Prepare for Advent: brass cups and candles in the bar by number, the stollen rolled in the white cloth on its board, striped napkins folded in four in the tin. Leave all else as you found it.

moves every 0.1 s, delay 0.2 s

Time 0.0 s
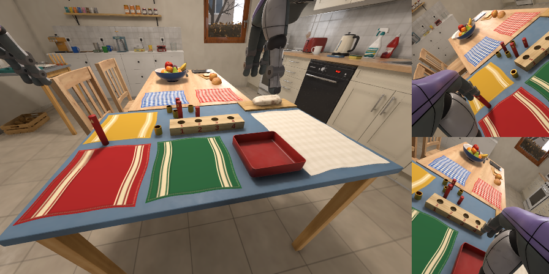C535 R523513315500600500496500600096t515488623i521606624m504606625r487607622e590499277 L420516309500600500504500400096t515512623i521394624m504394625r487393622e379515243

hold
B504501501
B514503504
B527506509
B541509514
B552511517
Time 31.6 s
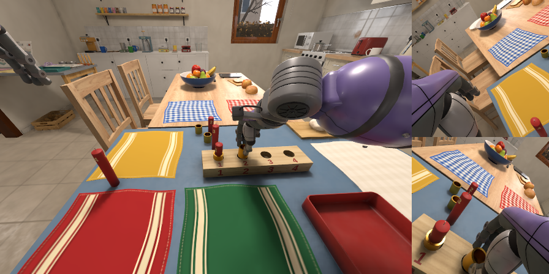C535 R528564331500600501494499600022t515528624i524565625m506566625r490543556e601523280 L421516309500600500505500400096t515512623i521394624m504394625r487393622e381515243

R500508500
R500509500
R500508500
R500505500
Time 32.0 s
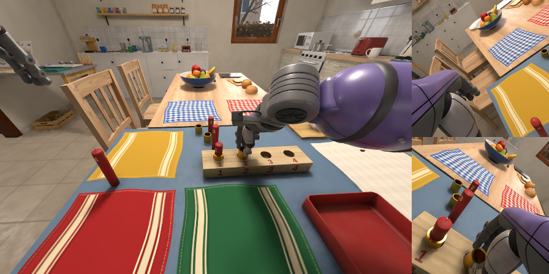C535 R528567331500600501494499600022t515528624i524565625m506566625r490543556e601525280 L421516309500600500505500400096t515512623i521394624m504394625r487393622e381515243

hold
hold
Rt502510498i499494499m500495499
Rt500503499i500498499m500498499
Rt500499500i500501500m500501500
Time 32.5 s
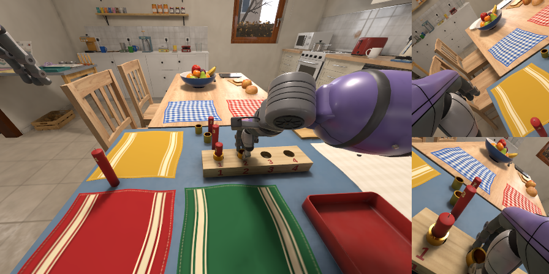C535 R528569331500600501494499600022t515528624i524565625m506566625r490543556e601526280 L421516309500600500505500400096t515512623i521394624m504394625r487393622e381515243

Rt500499500i500501500m500502500
Rt500499500i500502500m500502500
Rt500498500i500502500m500503500
Rt500495500i500506500m500505500r500499501
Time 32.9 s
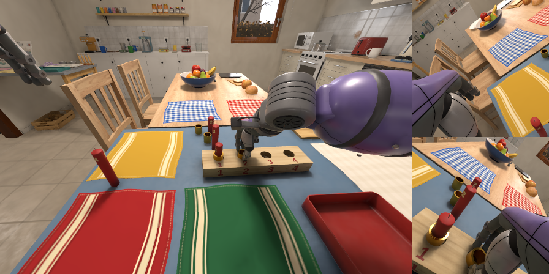C535 R528569331500600501494499600026t515526624i524566626m506568625r490543556e601525280 L421516309500600500505500400096t515512623i521394624m504394625r487393622e381515243

Rr500499505
Rm500502500r500497506
Rr500498507
Rt500499500r500499505
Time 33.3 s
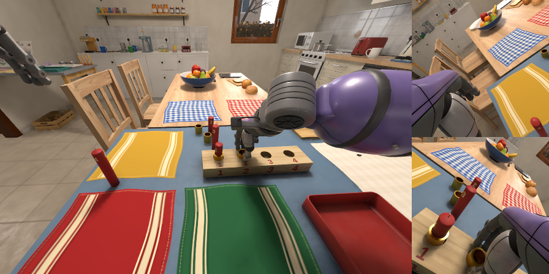C535 R528569331500600501494499600035t515522624i524572626m506573625r490542559e601525280 L421516309500600500505500400096t515512623i521394624m504394625r487393622e381515243

hold
Rr500500502
hold
hold
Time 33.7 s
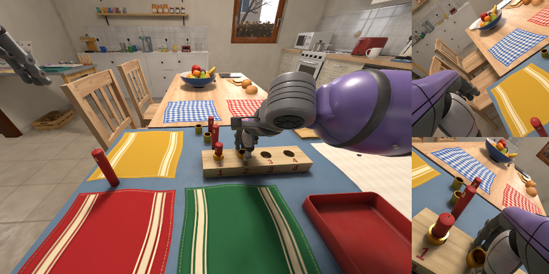C535 R528569331500600501494499600037t515521624i524573626m506573625r490540566e601525280 L421516309500600500505500400096t515512623i521394624m504394625r487393622e381515243

R500494500
R500486500
R500477502
R499474507
R497474519
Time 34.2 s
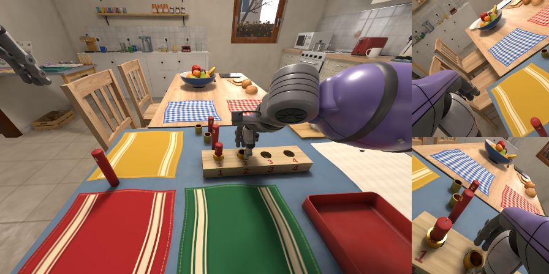C535 R528564331500600501494499600037t515521624i524573626m506573625r490540566e601523280 L421516309500600500505500400096t515512623i521394624m504394625r487393622e381515243

R494477532
R493482541e479488514
R492486544500500500500e477492515
R490488544500500500500e471494518
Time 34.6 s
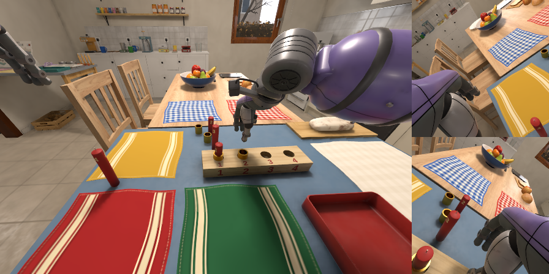C535 R526554342500600500494500600037t515521624i524573626m506573625r490540566e595519284 L421516309500600500505500400096t515512623i521394624m504394625r487393622e381515243

R486491543e469497518
R480493541e464495518
R475495539
R469499533
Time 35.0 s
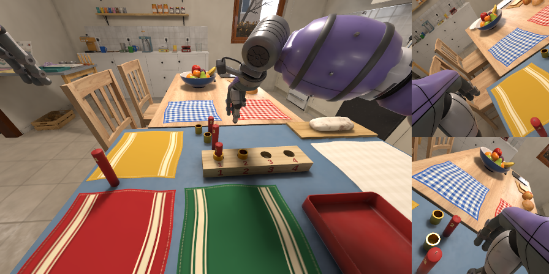C535 R520550360500600499494501600037t515521624i524573626m506573625r490540566e582517292 L421516309500600500505500400096t515512623i521394624m504394625r487393622e381515243

R466504529
R470513523
R479522516
R489527509
